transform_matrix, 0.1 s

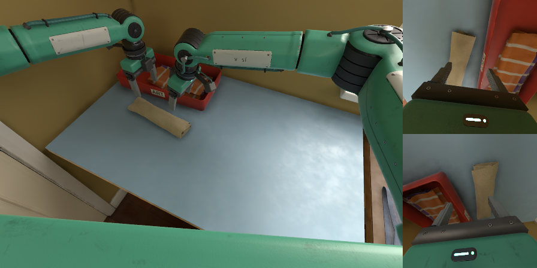R 618 114 104, 13 23 -96, -89 45 -1, 87. L 673 247 103, -2 -3 -100, 91 -41 -1, 86. Base. Head 4 54. Camera 129 7 577, 58 4 -81, 7 -100 0
right matrix: -0.427 -0.895 0.130 0.618 -0.864 0.446 0.232 0.114 -0.265 -0.013 -0.964 0.104; gripper: 0.087
left matrix: 0.414 0.910 -0.020 0.673 0.910 -0.414 -0.029 0.247 -0.034 -0.006 -0.999 0.103; gripper: 0.086
base: 0.000 0.000 0.000
head: 0.071 0.942

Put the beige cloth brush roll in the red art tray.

right matrix: -0.446 -0.883 0.149 0.603 -0.840 0.470 0.270 0.129 -0.308 -0.005 -0.951 0.093
left matrix: 0.438 0.899 -0.022 0.659 0.898 -0.438 -0.029 0.253 -0.036 -0.007 -0.999 0.092
